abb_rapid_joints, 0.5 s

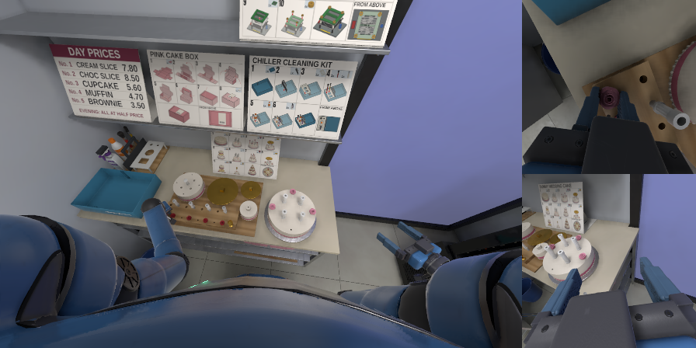R joints 78 -1 107 70 -111 -80, 331 -464 292, 81 42 -41, 46 -89 0, 94. L joints 42 10 72 -4 -62 10, 432 548 47, 22 27 -94, 78 -63 0, 31. Torso joints 845. Base. Camera 102 5 940, 58 4 -82, 7 -100 0
T_ROB_R: MoveAbsJ [78.5,-0.5,107.3,70.2,-110.6,-80.5], vmax, fine, tool0;
T_ROB_R: g_MoveTo 94.0;
T_ROB_L: MoveAbsJ [41.9,10.0,71.8,-3.7,-61.9,10.3], vmax, fine, tool0;
T_ROB_L: g_MoveTo 31.2;
Set_torso [845.0];
Set_base [0.0,0.0,0.0];

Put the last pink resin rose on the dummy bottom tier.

T_ROB_R: MoveAbsJ [78.5,-0.5,107.2,70.2,-110.7,-80.5], vmax, fine, tool0;
T_ROB_L: MoveAbsJ [41.2,7.2,84.2,-3.5,-71.5,10.0], vmax, fine, tool0;
T_ROB_L: g_MoveTo 0.0;
Set_base [0.2,0.0,0.0];
